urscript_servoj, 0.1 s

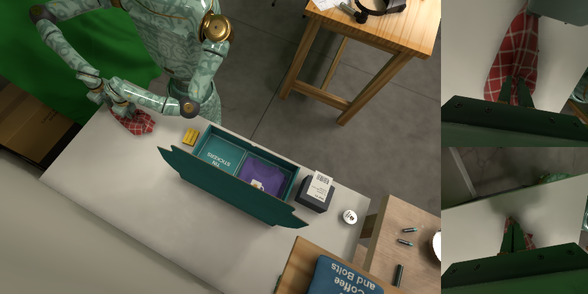R joints 99 41 -108 114 106 -84 9, 441 -159 829, -1 5 -100, -100 1 1, 2. L joints 68 6 -71 93 103 -127 32, 444 -34 830, 0 -5 -100, -100 0 0, 14. Torso joints 266. Base. Camera 792 599 1864, -36 -17 -92, -46 89 2
servoj([1.7230, 0.7125, -1.8860, 1.9821, 1.8467, -1.4595, 0.1569]) # right
rq_move(251) # right
servoj([1.1874, 0.1017, -1.2400, 1.6146, 1.7929, -2.2128, 0.5578]) # left
rq_move(223) # left
set_torso([0.266])
set_base([0.000, 0.000, 0.0000])

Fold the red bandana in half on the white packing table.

rq_move(255) # right
servoj([1.1917, 0.1011, -1.2398, 1.6126, 1.7982, -2.2140, 0.5585]) # left
